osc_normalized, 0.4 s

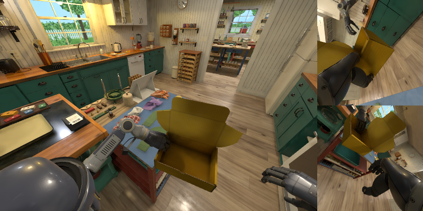R 424 -267 192, 37 9 -92, 41 88 25, 56, tips 15 11 124, 21 82 125, 4 82 125, -13 83 122, -27 85 109. L 446 171 122, 46 -21 -86, 10 98 -18, 3, tips 12 -37 121, 22 -56 124, 5 -55 126, -12 -56 121, -28 -57 110. Base. Head 26 36. Camera 113 38 655, 73 35 -58, 43 -90 0

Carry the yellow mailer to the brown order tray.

[-0.001, -0.003, 0.000, 0.000, 0.000, 0.000, -0.17, 0.000, 0.000, 0.000, 0.000, 0.000, 0.000, 0.000, 0.000, 0.000, 0.000, 0.000, 0.000, 0.000, 0.000, 0.000, -0.001, -0.002, 0.001, 0.000, 0.000, 0.000, 1.00, 0.000, 0.000, 0.000, 0.000, 0.000, 0.000, 0.000, 0.000, 0.000, 0.000, 0.000, 0.000, 0.000, 0.000, 0.000, 0.596, -0.353, -0.139, 0.000, 0.000]
